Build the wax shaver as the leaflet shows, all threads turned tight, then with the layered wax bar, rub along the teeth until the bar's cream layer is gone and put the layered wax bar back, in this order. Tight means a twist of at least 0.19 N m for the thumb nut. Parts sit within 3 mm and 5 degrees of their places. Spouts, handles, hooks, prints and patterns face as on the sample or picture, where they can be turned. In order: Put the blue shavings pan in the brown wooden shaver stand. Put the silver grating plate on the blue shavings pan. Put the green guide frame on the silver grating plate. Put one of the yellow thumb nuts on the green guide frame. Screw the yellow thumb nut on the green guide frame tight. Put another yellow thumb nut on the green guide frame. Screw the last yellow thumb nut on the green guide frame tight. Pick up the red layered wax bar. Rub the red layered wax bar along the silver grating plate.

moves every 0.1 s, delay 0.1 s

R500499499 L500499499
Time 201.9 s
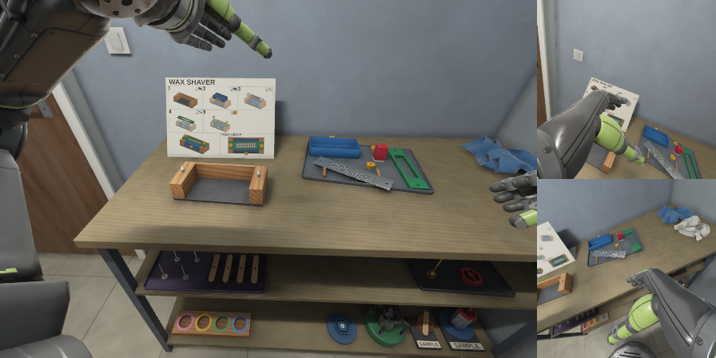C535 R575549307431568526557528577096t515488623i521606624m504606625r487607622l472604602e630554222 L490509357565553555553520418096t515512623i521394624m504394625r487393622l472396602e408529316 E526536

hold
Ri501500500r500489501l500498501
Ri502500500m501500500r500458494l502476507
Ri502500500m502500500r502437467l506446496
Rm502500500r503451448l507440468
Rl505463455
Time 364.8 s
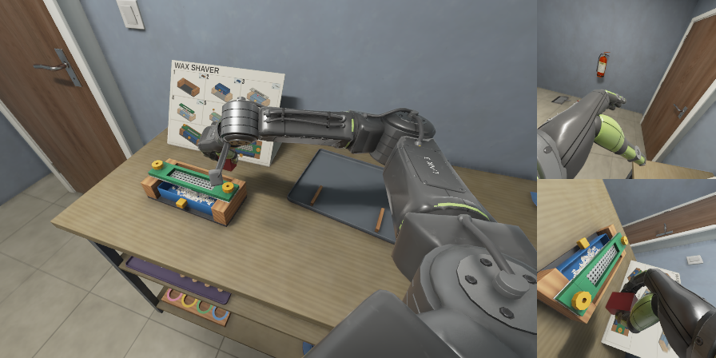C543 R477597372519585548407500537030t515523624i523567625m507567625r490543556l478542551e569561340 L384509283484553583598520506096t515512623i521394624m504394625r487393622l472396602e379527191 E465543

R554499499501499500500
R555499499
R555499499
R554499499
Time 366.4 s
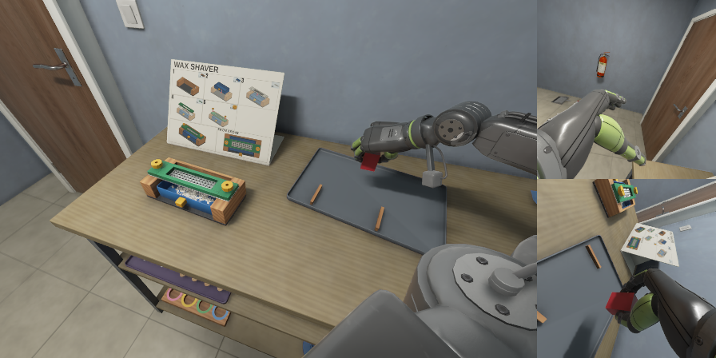C543 R568596372517585550406499534030t514523624i525567626m507568625r490543556l478542551e620546277 L384507284484553583598520506096t515512623i521394624m504394625r487393622l472396602e378527192 E465543

R546508500e502516485
R538517500500499499500
R527526500
R516530500t505536487
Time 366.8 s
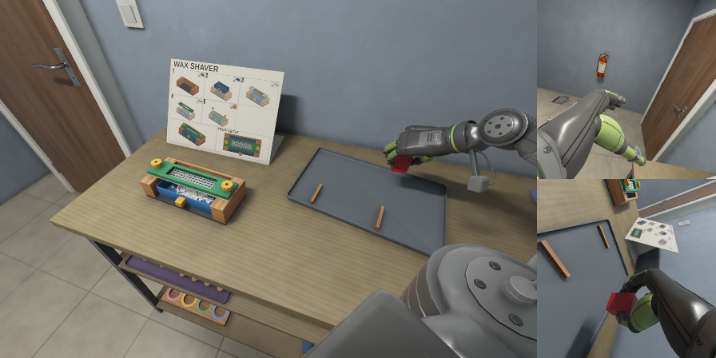C543 R588599372516584551406498533030t513522624i525566626m507568625r490543556l478542551e621552270 L383507284484553583598520507096t515512623i521394624m504394625r487393622l472396602e378526192 E465543

R507532500
R501530500
R498524500
R499517499
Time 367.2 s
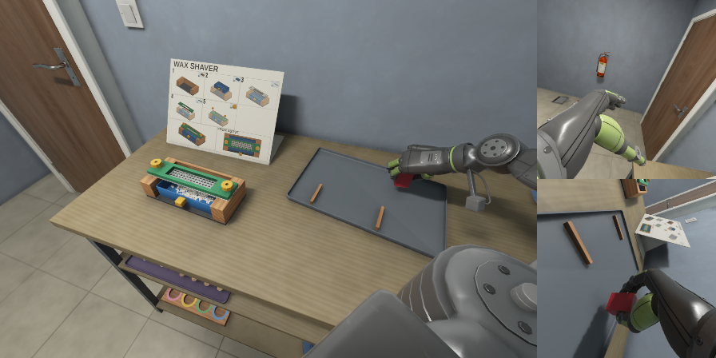C543 R593613372516584551406498533030t513522624i525566626m507568625r490543556l478542551e621557270 L383507284484553583598520506096t515512623i521394624m504394625r487393622l472396602e378526192 E465543

R499508499t506536487
hold
hold
hold
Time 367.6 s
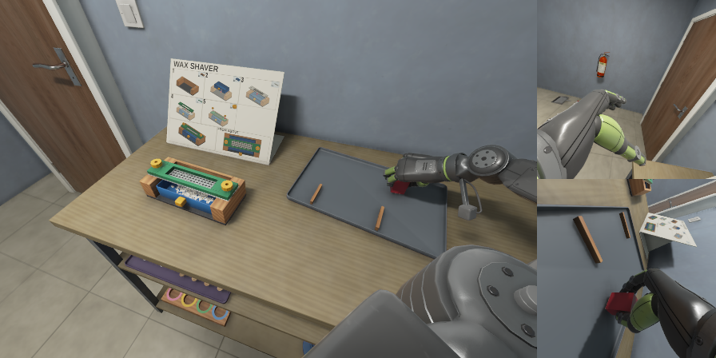C543 R593618372517584551406499533030t514522624i525567626m507568625r490543556l478542551e621558270 L383507284483553583598520507096t515512623i521394624m504394625r487393622l472396602e378526192 E465543

hold
hold
R498499500
R497499500t506536487i496482494m498484493
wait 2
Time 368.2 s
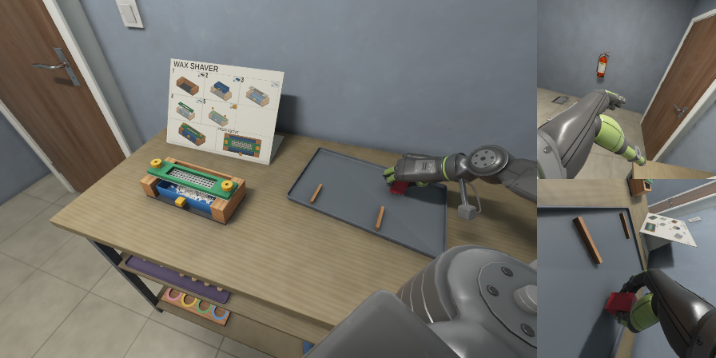C543 R592618372517584551406499533030t515522624i525567626m507568625r490543556l478542551e621558271 L383507284483553583598520507096t515512623i521394624m504394625r487393622l472396602e378526192 E465543

hold
R499500501
R499502501501500501500
R499503501
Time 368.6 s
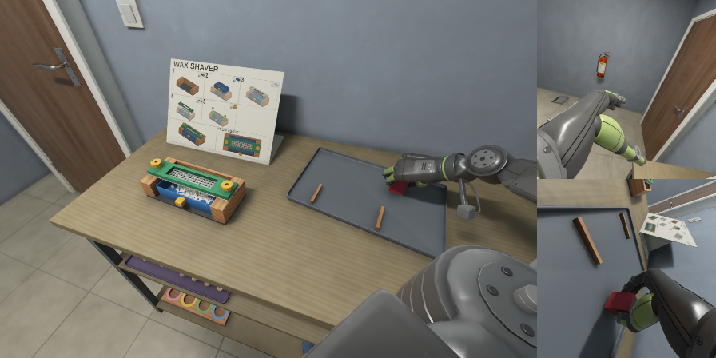C543 R592619372516584551406498533030t517522624i523567626m505567625r490543556l478542551e621559271 L383507284483553583598520507096t515512623i521394624m504394625r487393622l472396602e378526192 E465543

R499504501501500500500
R498504500
R499504499t503536487m500485495
R499504499
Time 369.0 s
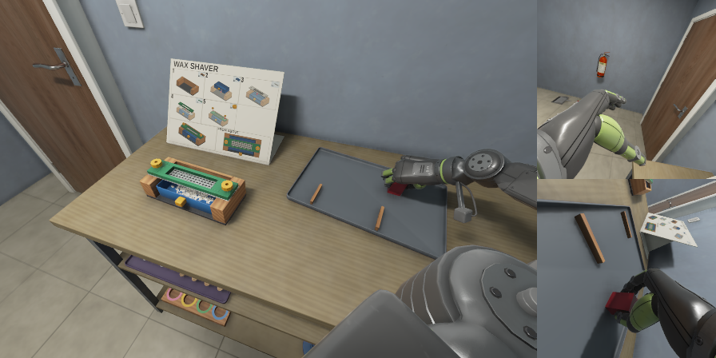C543 R592621372516584552406497533030t517522624i523567626m505567625r490543556l478542551e620559271 L383507284483553583598520507096t515512623i521394624m504394625r487393622l472396602e378526192 E465543

R499499500
R500498500
hold
hold
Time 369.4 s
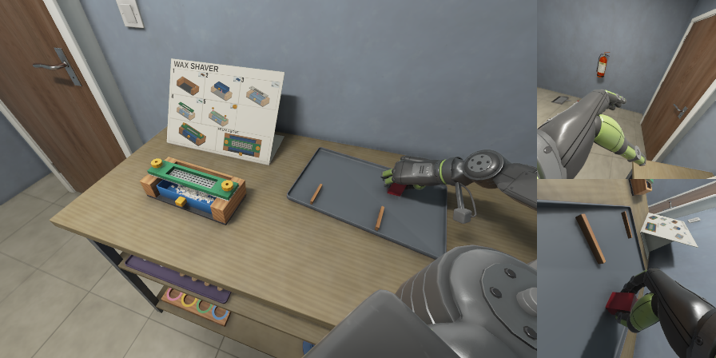C543 R592621372516584552406498533030t516523624i523567626m506567626r490543556l478542551e621560271 L383507284484553583598520507096t515512623i521394624m504394625r487393622l472396602e378526192 E465543

hold
hold
Rt502530490i499484495m500487494
Rt501513497i500493498m500494498
Rt500499500i500501500m500501500
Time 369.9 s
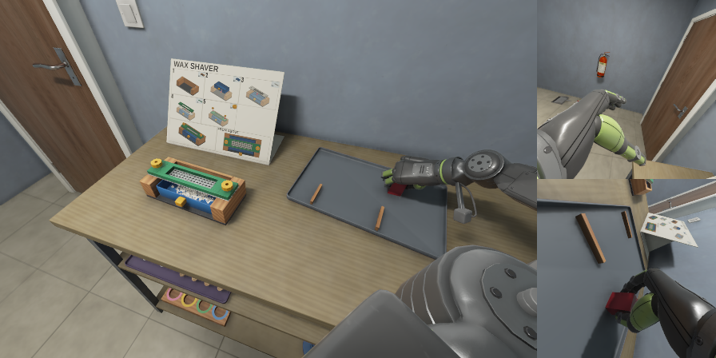C543 R592621372516584552406498533030t515522624i524567626m506568625r490543556l478542551e621560271 L383507284483553583598520507096t515512623i521394624m504394625r487393622l472396602e378526192 E465543

Rt500497500i499503500m499503500
Rt500496500i499505500m500504500
Rt500490500i499512500m500511500r500499504l500499503
Rt500493500i500510500m500509500
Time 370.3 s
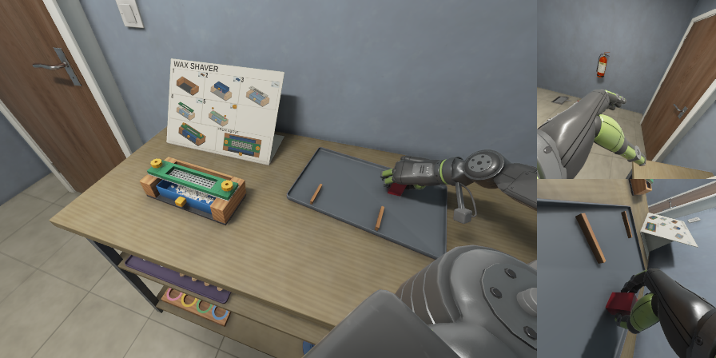C543 R592621372516584552406498533039t515518624i523572626m506572626r490543556l478542551e620560271 L383507284483553583598520507096t515512623i521394624m504394625r487393622l472396602e378526192 E465543

Rt500497500i501505499r500498507l501498506
Rt500501500l500499503
R499494499r500501503l500500503
R498488498t500501500r500500502l500500502
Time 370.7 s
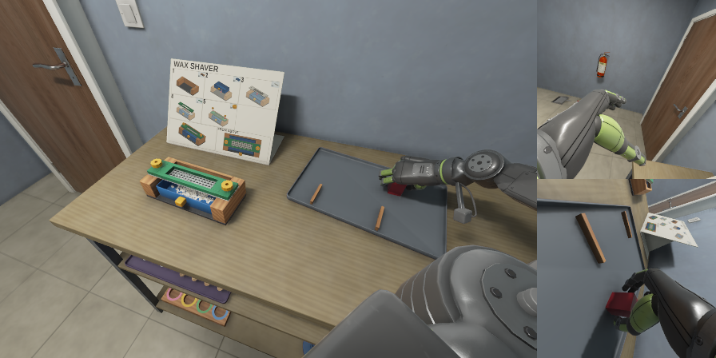C543 R592621372516584552406497533051t515513624i524579625m506580626r490541563l478540556e620560271 L383507284483553583598520507096t515512623i521394624m504394625r487393622l472396602e378526192 E465543

R498480496r500500502
R497474494
R496470492r500499501l501500501
R494468489r500499501l501500501
